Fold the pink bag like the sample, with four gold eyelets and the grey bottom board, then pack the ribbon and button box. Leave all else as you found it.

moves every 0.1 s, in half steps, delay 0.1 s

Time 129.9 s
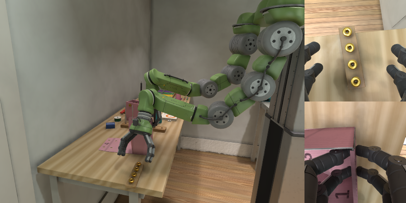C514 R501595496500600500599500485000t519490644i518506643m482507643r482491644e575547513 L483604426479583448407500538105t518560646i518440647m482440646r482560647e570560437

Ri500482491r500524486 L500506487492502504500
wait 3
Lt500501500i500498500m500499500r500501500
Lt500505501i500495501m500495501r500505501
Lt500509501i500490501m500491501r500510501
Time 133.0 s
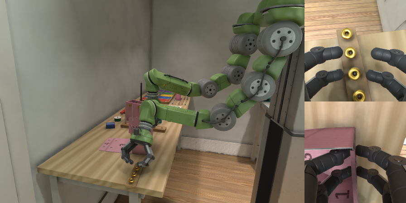C514 R501595496500600500599500485000t519490643i518507643m482507643r482491644e575547513 L483613424476579444408500539035t518527631i518476631m482476631r482524631e572562437

L502512501t500497500
L502516501
L502516501
hold
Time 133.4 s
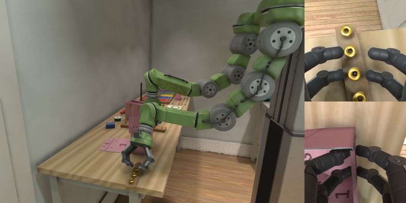C514 R501595496500600500599500485000t519490643i518507643m482507643r482491644e575547513 L483616424476579444408500539031t518524631i518477631m482477631r482523631e572562437

L502500501
hold
Li500501500m500501500r500499500
Lt500494500i500505500m500505500r500494500
Lt500490500i500505500r500495500
Lt500494500i500505500m500505500r500495500
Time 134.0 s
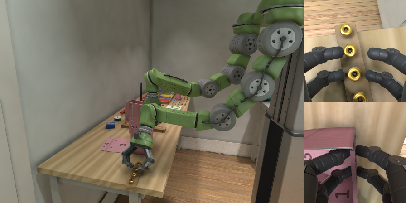C514 R501595496500600500599500485000t519490643i518507643m482507643r482491644e575547513 L483616424476579444408500539028t518522631i518478631m482478631r482522631e572562437

Li500505500m500505500r500495500
Lt500499500i500505500m500505500r500495500
Lm500504500
Lt500502499i500501499m500501499r500499499
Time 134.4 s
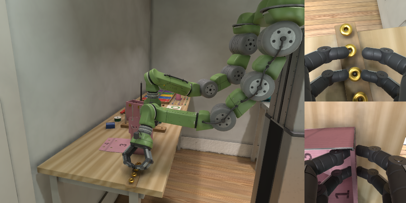C514 R501595496500600500599500485000t519490643i518507643m482507643r482491644e575547513 L483616424476579444408500539015t518516631i518485631m482484631r482516631e572562437

Lt500500499i500503498m500504498r500496498
Lt500498498i500506497m500507496r500493496
Lt500496498i500506497m500508496r500492496
Li500505497m500509495r500491495
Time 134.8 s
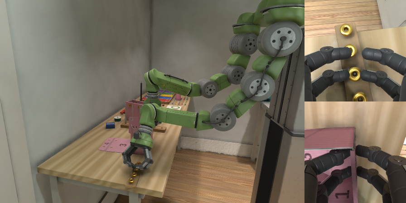C514 R501595496500600500599500485000t519490643i518507643m482507643r482491644e575547513 L483616424476579444408500539011t518515630i518488629m482485631r482515631e572562437

Rt500514493i500484492r500525484
L502492501
L502482501
L502476501
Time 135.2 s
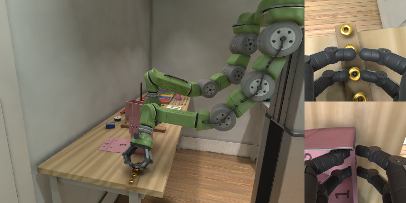C514 R501595496500600500599500485000t519490643i518507643m482507643r482491644e575547513 L483616424476579444408500539004t518512628i518493626m482485631r482515631e572562437

L502476501
L506474502502498501500
L509468503506494500500
L513468504510488501500
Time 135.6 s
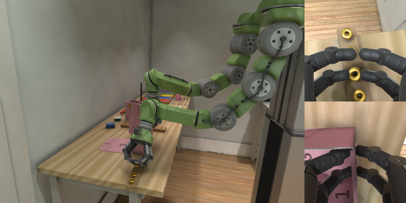C514 R501595496500600500599500485000t519490643i518507643m482507643r482491644e575547513 L484611424476580444408499539003t518512628i518493626m482485631r482515631e573562437

L515472505514486502500
L519478506516484503500
L520478509518482504500
L526480511522478505500
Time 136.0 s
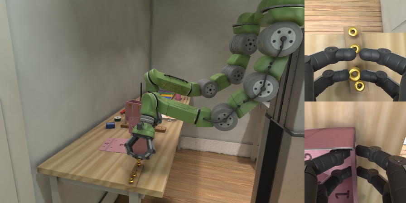C514 R501595496500600500599500485000t519490643i518507643m482507643r482491644e575547513 L487606426480584450405495530003t518512628i518493626m482485631r482515631e573562436

L530482512525476506500
L532484511526474504500
L532484511526476504500
L530486512523476506500
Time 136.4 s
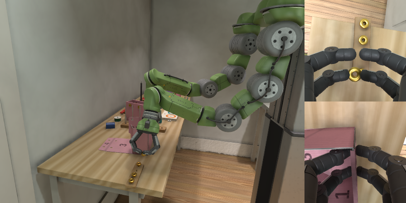C514 R501595496500600500599500485000t519490643i518507643m482507643r482491644e575547513 L493602428483591462402487512003t518512628i518493626m482485631r482515631e576562434

L528488511523478506500
L527488509522478503500
L527488509522480503500
L526490511522480505500
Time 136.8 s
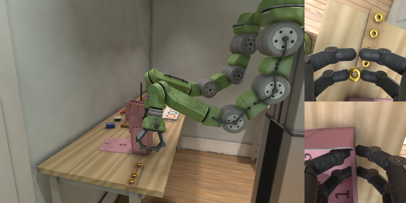C514 R501595496500600500599500485000t519490643i518507643m482507643r482491644e575547513 L498600431485596476402483493003t518512628i518493626m482485631r482515631e580562432

L524490510520480504500
L522490511520480502500
L521490513522480503500
L521492513522480505500
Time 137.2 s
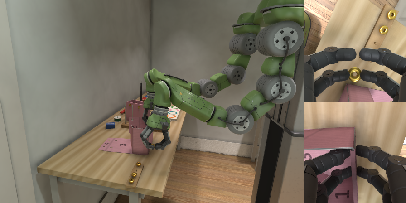C514 R501595496500600500599500485000t519490643i518507643m482507643r482491644e575547513 L503598433485598489405482476003t518512628i518493626m482485631r482515631e585562430

L521492513522480505500
L518492515522480505500
L516494516522480505500
L515494518522480505500
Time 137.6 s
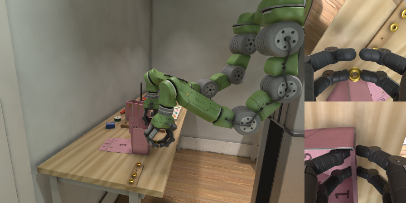C514 R501595496500600500599500485000t519490643i518507643m482507643r482491644e575547513 L507596436482598502410484459003t518512628i518493626m482485631r482515631e590562428

L515494518522480503500
L515494520522480503500
L513494519522478505500
L512496521522478505500
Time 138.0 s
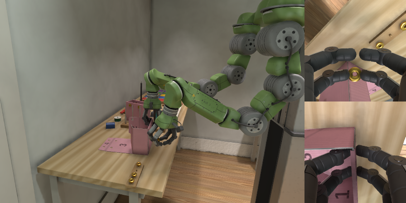C514 R501595496500600500599500485000t519490643i518507643m482507643r482491644e575547513 L510595440478596515418489444003t518512628i518493626m482485631r482515631e595563427

L512496521522480505500
L510496522523480506500
L507498523523478506500
L506498525523478506500
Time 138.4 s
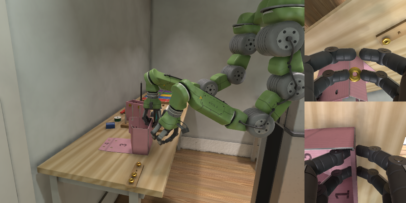C514 R501595496500600500599500485000t519490643i518507643m482507643r482491644e575547513 L511594444472593524427496432003t518512628i518493626m482485631r482515631e602564426

L506498525523478506500
L506498525523478506500
L504500525523478506500
L504500527523478506500
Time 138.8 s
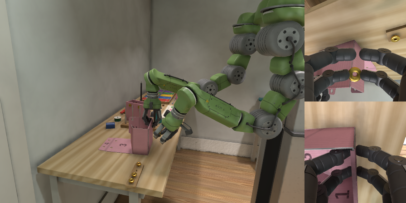C514 R501595496500600500599500485000t519490643i518507643m482507643r482491644e575547513 L512594451463586536440507420003t518512628i518493626m482485631r482515631e609565426

L504498527522480505500
L504500527522480505500
L504500527523480506500
L504500527522480505500
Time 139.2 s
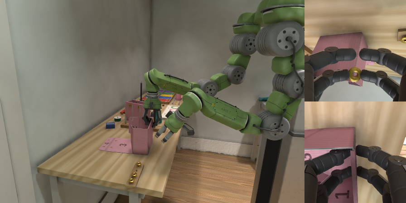C514 R501595496500600500599500485000t519490643i518507643m482507643r482491644e575547513 L512593456454578542453519414003t518512628i518493626m482485631r482515631e616565426

L504500527521478507500
L504500527521478507500
L504500527523480506500
L506500527523480506500
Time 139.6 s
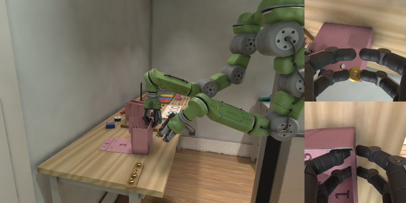C514 R501595496500600500599500485000t519490643i518507643m482507643r482491644e575547513 L513593462444569546466531411003t518512628i518493626m482485631r482515631e623565424

Ri500485493r500526484 L504500527523480506500
L504500527522480505500
L503498528522478505500
L503500528522478505500
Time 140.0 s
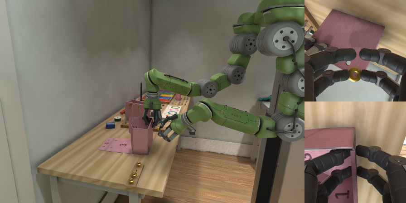C514 R501595496500600500599500485000t519490643i518507643m482507643r482491644e575547513 L513593467435559548478545414003t518512628i518493626m482485631r482515631e628565422

L504500527521478507500
L504500520517484506500
hold
hold
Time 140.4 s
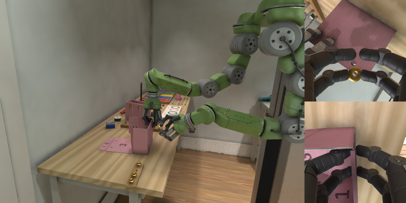C514 R501595496500600500599500485000t519490643i518507643m482507643r482491644e575547513 L513593473426550545488557418003t518512628i518493626m482485631r482515631e631564417

L499500502
L489506509499500496500
L479512514498500493500
L475514517498500493500
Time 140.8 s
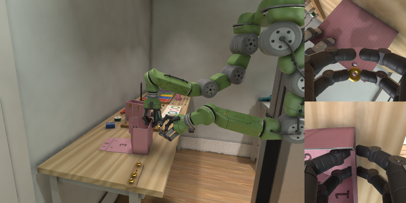C514 R501595496500600500599500485000t519490643i518507643m482507643r482491644e575547513 L512594473426550545489558419003t518512628i518493626m482485631r482515631e630565418

L475514517498500493500
L479508512498500493500
L484502505
L491500501
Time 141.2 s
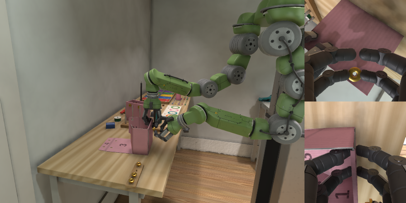C514 R501595497500600500599500485000t519490643i518507643m482507643r482491644e575547513 L506597477429555545492557418003t518512628i518493626m482485631r482515631e623566420

hold
hold
hold
L499498502
L497498501501500498500
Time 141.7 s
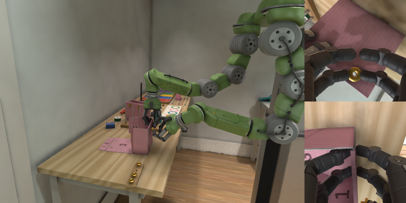C514 R501595496500600500599500485000t519490643i518507643m482507643r482491644e575547513 L505597477429555545493557418003t518512628i518493626m482485631r482515631e621567421

L496498501
L496498501
L495498503499502497500
L497498503499502496500
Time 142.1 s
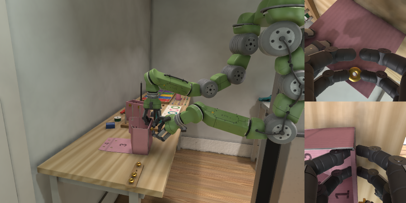C514 R501595496500600500599500485000t519490643i518507643m482507643r482491644e575547513 L504597477430556545493557418003t518512628i518493626m482485631r482515631e620567421

L497496501498500493500
L499498502497500489500
L501498503497500489500
L502498501499500491500m500509496
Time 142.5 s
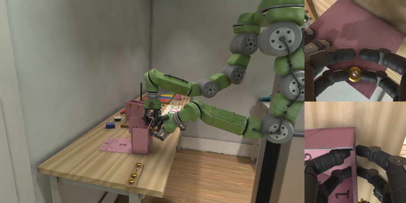C514 R501595496500600500599500485000t519490643i518507643m482507643r482491644e575547513 L503597477433560544496556418003t518512628i518493626m482485631r482515631e617567423

L499498502500500494500
hold
L497500501
L495500503t500501502i500494504m500503500r500497500
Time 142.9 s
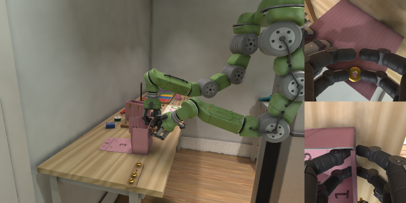C514 R501595497500600500599500485000t519490643i518507643m482507643r482491644e575547513 L503597477436563544499556417003t518512628i518493626m482485631r482515631e615567423

hold
Lr500496499
Lm500503500
Lr500495498
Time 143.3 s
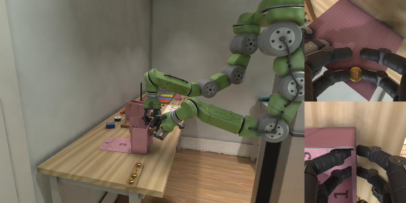C514 R500595497500600500599500485000t519491643i518507643m482507643r482491644e575547513 L502597478436563544499556417010t518513630i518488630m482486631r482516632e614567424

Lt500503501i500496501m500499500r500497498
Lt500509500i500491500m500493499r500504497
Lt500510500i500489500m500489499r500507497
Lm500489500r500508498
L502498501r500506500
